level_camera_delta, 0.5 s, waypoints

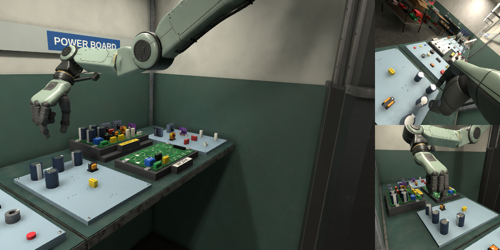R -419 229 769, 0 100 0, -34 0 -94, 27, tips 19 25 148, 19 88 150, 8 53 89, -13 48 79. Camera 370, 1 24 97, 100 -4 0

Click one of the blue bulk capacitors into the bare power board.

R500571500500500500501t500500500i500499500m500500500r500500500
